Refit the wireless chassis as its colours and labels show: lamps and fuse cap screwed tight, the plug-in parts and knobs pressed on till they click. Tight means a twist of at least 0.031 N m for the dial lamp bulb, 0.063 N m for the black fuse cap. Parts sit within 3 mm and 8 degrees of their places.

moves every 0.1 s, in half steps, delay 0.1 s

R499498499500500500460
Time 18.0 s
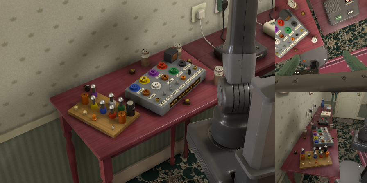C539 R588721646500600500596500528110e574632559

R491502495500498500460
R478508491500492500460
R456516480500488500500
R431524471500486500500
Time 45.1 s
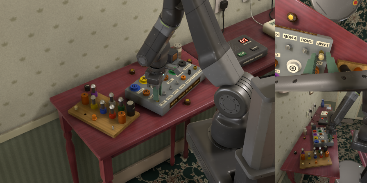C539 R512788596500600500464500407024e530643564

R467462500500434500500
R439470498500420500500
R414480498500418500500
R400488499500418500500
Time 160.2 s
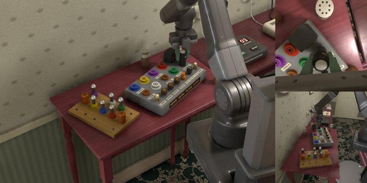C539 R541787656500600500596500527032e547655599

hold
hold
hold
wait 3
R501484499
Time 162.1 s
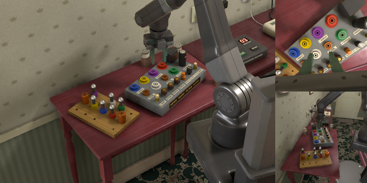C539 R510773627500600500596500527038e538643573

R426512427
R427514426
R426516427
R426518427
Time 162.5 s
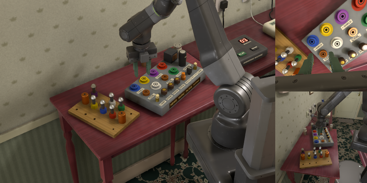C539 R493776610500600500596500527038e529644566

R427522429
R434526435
R445528445
R464526463
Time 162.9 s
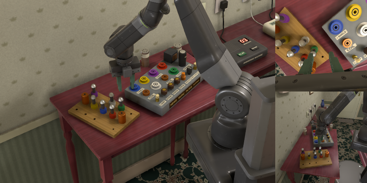C539 R479782596500600500596500527038e519648560

R482522481
R496512493
hold
hold
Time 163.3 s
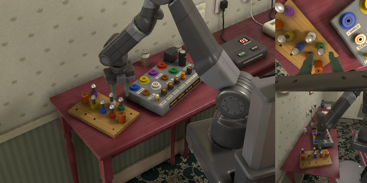C539 R476785593500600500596500527038e516650559

hold
hold
hold
R501498501
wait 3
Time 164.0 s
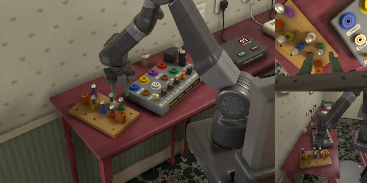C539 R476785594500600500596500527038e516650559

R504510501
R504522501
R501540501
R501554501
R503554500
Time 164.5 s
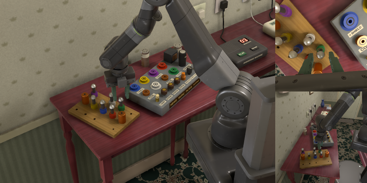C539 R476792594500600500596500527038e510655562

R503544500500500500500
R501530499
R501518499
R501508499
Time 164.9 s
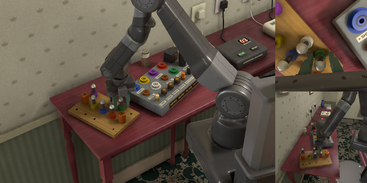C539 R476801594500600500596500527038e505660564

hold
hold
R503498500500500500479
hold
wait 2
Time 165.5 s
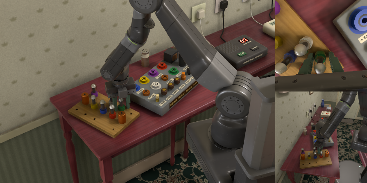C539 R476801594500600500596500527035e505660564

hold
hold
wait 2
R501484499
R506468503
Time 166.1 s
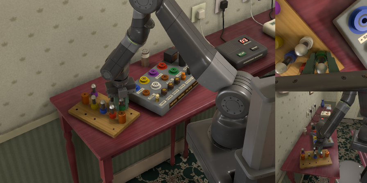C539 R476800594500600500596500527026e506659564

R523452519
R544444535
R561450552
R571462562
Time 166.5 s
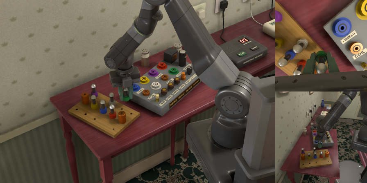C539 R485790602500600500596500527026e517652566

R576470566
R578474568
R580478570
R578482568
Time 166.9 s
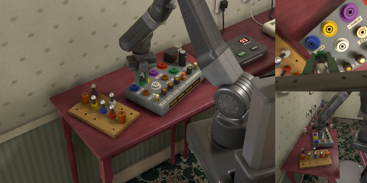C539 R501784617500600499596500527026e528648574

R578486568
R580488570
R580492570
R578498566
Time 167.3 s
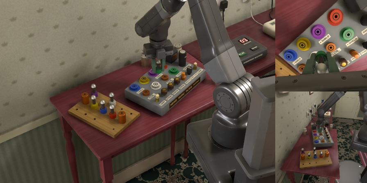C539 R518782633500600499596500527026e538648582

R573508560
R561518552
R538524533
R517524514
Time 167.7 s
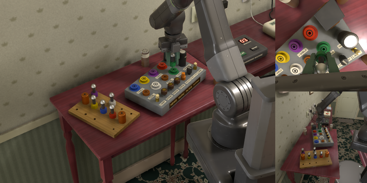C539 R531785644500600499596500527026e542651591

R506514503
hold
hold
hold
hold
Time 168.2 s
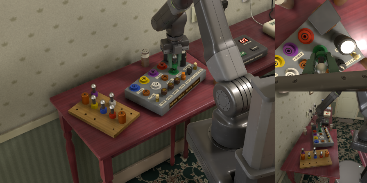C539 R532787645500600500596500527026e542652593

R500498497
R498498496
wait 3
R501500499
R501502499
R501506499
